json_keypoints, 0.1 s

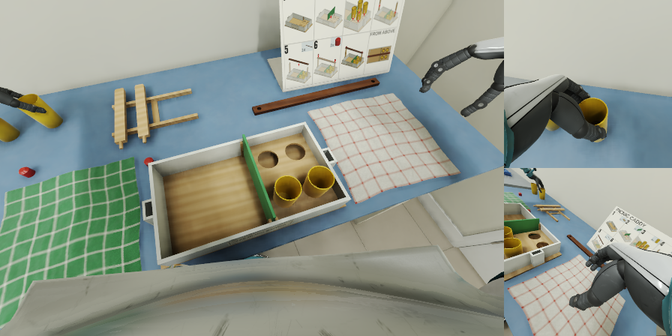R 430 -426 203, -19 29 -94, 82 57 0, 70, tips 15 4 124, 21 89 125, 4 90 125. L 626 595 75, 41 -29 -86, -58 -82 0, 50, tips 15 -5 125, 21 -69 126, 4 -70 125. Base. Camera 146 -5 489, 47 -4 -88, -8 -100 0
{"right": {"points": [453.1, -460.8, 315.3, 392.7, -451.9, 202.6, 467.0, -401.0, 202.7], "thumb": [15.3, 4.4, 124.5], "index": [20.8, 89.4, 125.4], "middle": [4.4, 89.6, 125.3]}, "left": {"points": [576.8, 629.5, 178.6, 606.0, 566.6, 74.7, 646.3, 623.4, 74.9], "thumb": [15.0, -5.3, 124.6], "index": [21.0, -69.5, 125.9], "middle": [3.8, -70.4, 124.9]}, "base": [0.0, 0.0, 0.000]}

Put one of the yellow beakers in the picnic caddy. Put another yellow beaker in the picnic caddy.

{"right": {"points": [453.1, -460.8, 315.3, 392.6, -452.0, 202.6, 467.0, -401.0, 202.7], "thumb": [15.5, 4.4, 124.4], "index": [20.8, 89.6, 125.4], "middle": [4.5, 88.9, 125.3]}, "left": {"points": [575.6, 627.6, 183.2, 609.1, 570.7, 79.4, 640.8, 615.5, 79.5], "thumb": [15.2, -14.8, 124.7], "index": [20.5, -61.7, 124.2], "middle": [3.9, -68.3, 123.9]}, "base": [-0.2, -0.3, 0.000]}
